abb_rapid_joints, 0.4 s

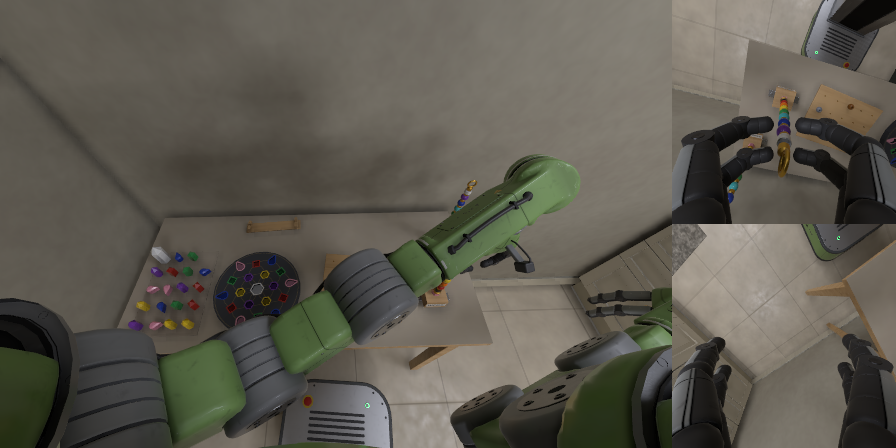R joints 63 4 79 24 128 137 6, 300 -634 219, 0 0 -100, 51 86 0, 126, tips 18 -74 147, 18 74 147, -18 74 147, -18 -74 147. L joints -56 41 49 17 50 -135 35, 407 -288 277, 0 0 -100, -32 95 0, 21, tips 18 18 131, 18 -18 131, -18 -19 131, -18 18 130. Torso joints 781. Base. Camera 106 0 818, 58 4 -81, 6 -100 0
T_ROB_R: MoveAbsJ [63.2,4.1,79.4,23.9,128.4,136.7,6.1], vmax, fine, tool0;
T_ROB_R: g_MoveTo 126.1;
T_ROB_R: Set_thumb [18.4,-73.8,146.7];
T_ROB_R: Set_index [18.4,73.7,146.7];
T_ROB_R: Set_middle [-18.4,73.7,146.7];
T_ROB_R: Set_ring [-18.4,-73.7,146.7];
T_ROB_L: MoveAbsJ [-56.1,40.8,49.4,16.5,50.4,-135.2,35.2], vmax, fine, tool0;
T_ROB_L: g_MoveTo 20.6;
T_ROB_L: Set_thumb [18.4,18.4,130.6];
T_ROB_L: Set_index [18.4,-18.3,130.8];
T_ROB_L: Set_middle [-18.4,-18.6,131.0];
T_ROB_L: Set_ring [-18.4,18.2,130.1];
Set_torso [781.3];
Set_base [0.0,0.0,0.0];

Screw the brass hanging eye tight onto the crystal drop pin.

T_ROB_R: MoveAbsJ [63.2,4.2,79.9,23.5,128.0,137.3,5.6], vmax, fine, tool0;
T_ROB_L: MoveAbsJ [-56.1,41.5,49.2,16.0,50.4,-135.0,42.4], vmax, fine, tool0;
T_ROB_L: g_MoveTo 20.1;
T_ROB_L: Set_thumb [18.3,18.3,130.6];
T_ROB_L: Set_index [18.4,-18.7,130.7];
T_ROB_L: Set_middle [-18.4,-18.4,130.9];
T_ROB_L: Set_ring [-18.4,18.4,130.1];
Set_torso [777.7];
Set_base [-0.1,0.0,0.0];
